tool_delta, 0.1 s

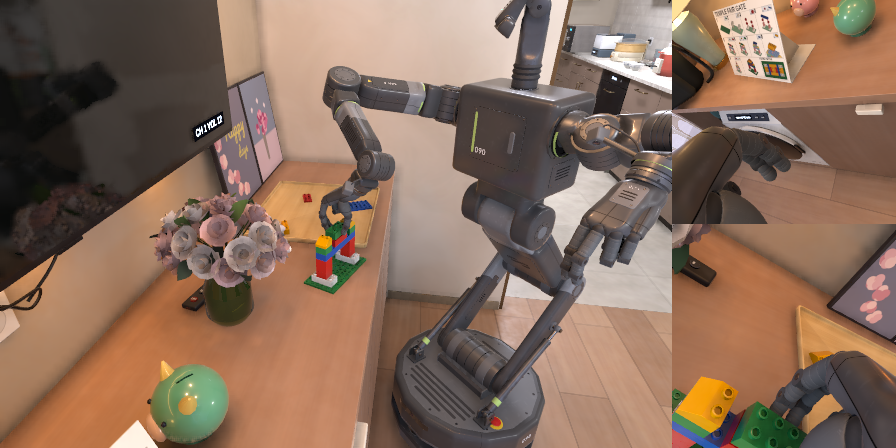R -3 549 1004, -1 100 1, -85 -1 53, 31, tips 15 22 124, 23 68 126, 6 68 124, -10 43 56, -22 42 51. L 392 365 546, 0 100 0, 84 0 54, 77, tips 15 0 124, 24 -93 126, 6 -93 125, -10 -40 66, -21 -39 60. Base. Camera 692, 0 47 88, 100 0 0

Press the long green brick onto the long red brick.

R500500498500500500513t500495499i500508499m500508500r500498503l501499503 L500500500500500500499t500500500i500499500m500500500r500500499l500500500 B500500500
